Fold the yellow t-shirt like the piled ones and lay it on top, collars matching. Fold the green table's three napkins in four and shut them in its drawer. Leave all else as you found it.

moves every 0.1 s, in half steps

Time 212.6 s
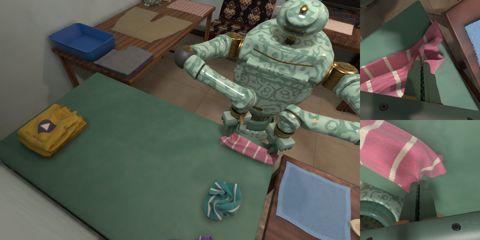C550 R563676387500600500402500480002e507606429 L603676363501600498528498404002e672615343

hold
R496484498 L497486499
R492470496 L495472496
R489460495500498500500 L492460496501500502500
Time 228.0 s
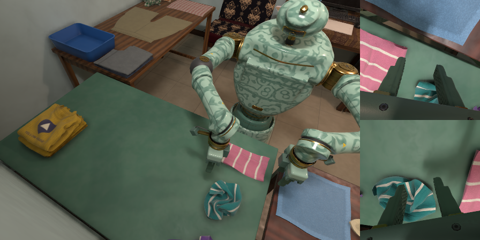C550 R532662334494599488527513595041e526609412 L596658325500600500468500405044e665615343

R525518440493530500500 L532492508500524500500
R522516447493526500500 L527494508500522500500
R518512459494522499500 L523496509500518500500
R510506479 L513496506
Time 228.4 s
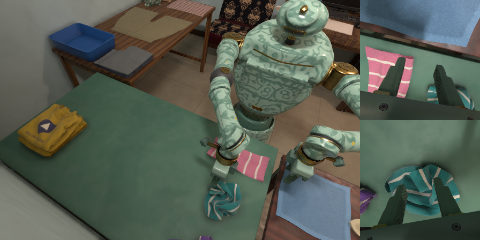C550 R537666323492599486546516587041e546614403 L602657326499600500453500412044e672615343

R503500493498504501500
hold
hold
hold
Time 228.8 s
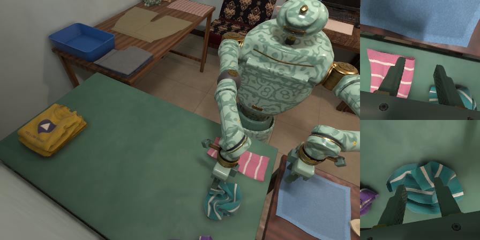C550 R538666322492599485547517586041e551615402 L602657326500600500452500412044e672615343

R499498498498494501500
R498500497498488501500
R498504494497484499500
R499508491496482501500
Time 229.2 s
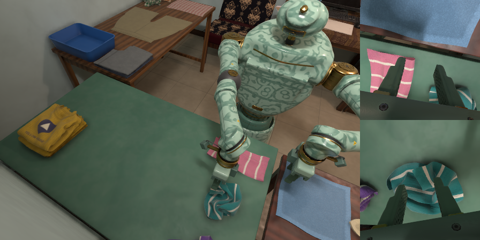C550 R537666321493598483541518589041e551615402 L602657326500600500452500412044e672615343

R499514491497480502500
R498518494497478502503
R500522493496476501500
R500526493496478501500
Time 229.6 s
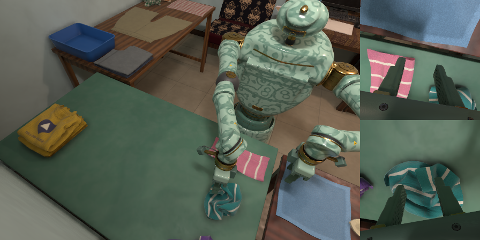C550 R537670319494598480526521594044e549617402 L602657326500600500452500412044e672615343

R500534493496478501500
R501538494496480501500
R499542496498484501500
R499546498498488501500
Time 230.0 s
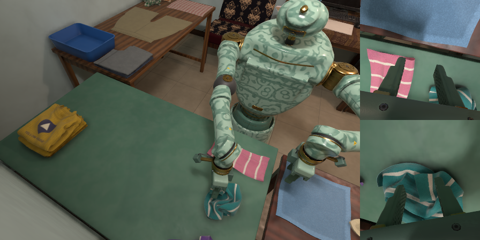C550 R537678318497597477512524596044e550622402 L602657326500600500452500412044e672615343

R503540501
R501532502500498500492
R501518504e476508507
R501506504500500500490e456502510
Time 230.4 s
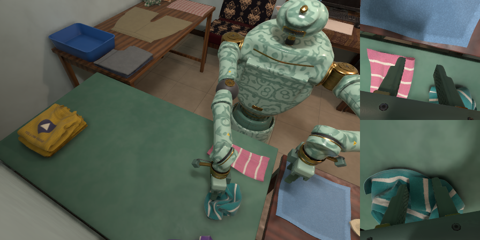C550 R537686318498597476509524597036e550626402 L602657326500600500452500412044e672615343

R499500506500500500490e457498512
R502498506499500498490e468498509
R501498509500500500490e472498509
R501498509500500500494e477498508
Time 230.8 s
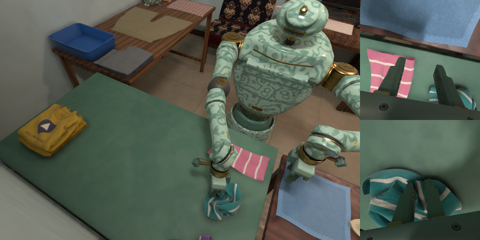C550 R537686319498597476509524597016e542625404 L602657326500600500452500412044e672615343

R501500509e479500509
R500500507500500500495e481498508
R501500509500500500495e483500507
R502500506e487500506
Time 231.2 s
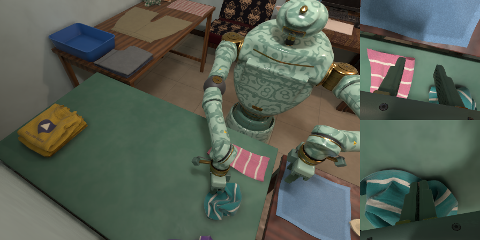C550 R537686321497597476509524597002e538625406 L602657326500600500452500412044e672615343

R501500504
R502498503
R502486503
R501474504
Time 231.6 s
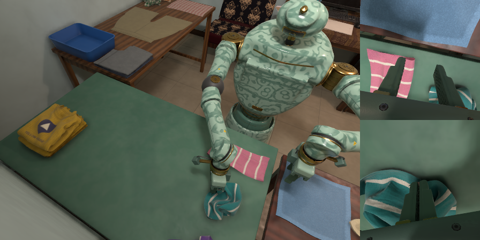C550 R537685321498597476509524597002e537625406 L602657326500600500452500412044e672615343

R500464507
R499458510
R500454514
R499454517
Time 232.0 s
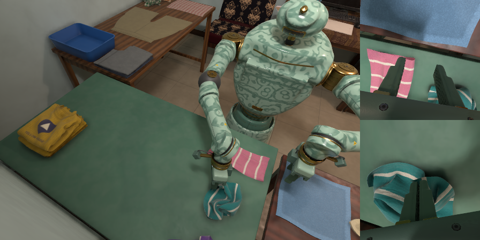C550 R537677323497597476509524597002e532619408 L602657326500600500452500412044e672615343

R502470513
hold
hold
hold
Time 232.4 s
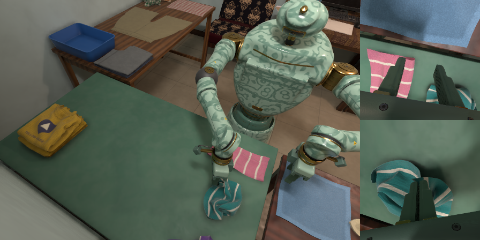C550 R537674325498597476509524597002e530617409 L602657326500600500452500412044e672615343

R498496501
R497480502498502501500
R492462506498504501500
R489448509497506499500
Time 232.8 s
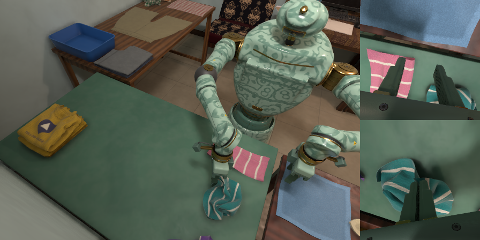C550 R536669325497597475511525596002e529615410 L602657326500600500452500412044e672615343

R489444512497508499500
R487436516498508501500
R485432517498508501500
R483428521498510501500
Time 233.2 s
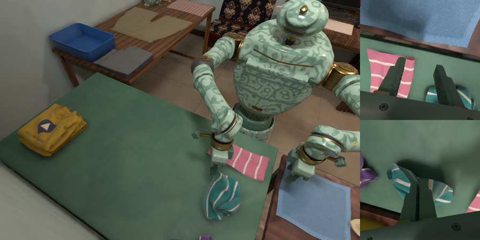C550 R533655328495596474517527595002e524608413 L602657326500600500452500412044e672615343

R482426524498510501500
R480424528497512499500
R481422532497512499500
R479424538497512499500
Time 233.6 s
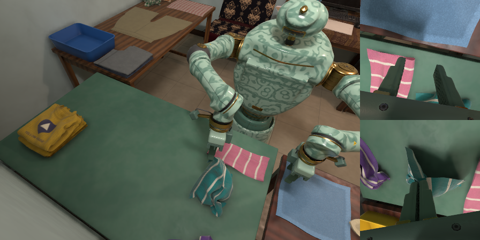C550 R529639334492596472525529593002e520598419 L602657326500600500452500412044e672615343

R480422542497512499500
R482424548497512499500
R484424552497512499500
R484426552500512500500
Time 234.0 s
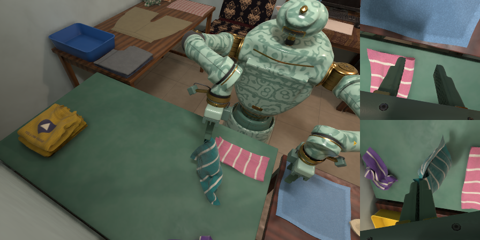C550 R525624345490595471533531589002e514589427 L602657326500600500452500412044e672615343

R485428550500512500500
R490432550500510500500
R492434549500510500500
R493438548501508502500
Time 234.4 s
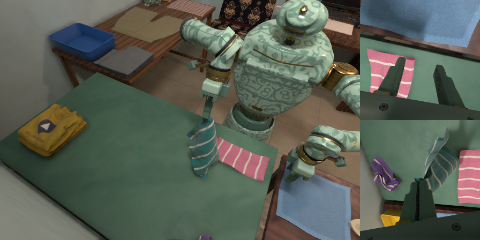C550 R523609355488595471540531586002e512581435 L602657326500600500452500412044e672615343

R495442547501508502500
R497448545501508502500
R497452543500508500500
R499460539500506500500
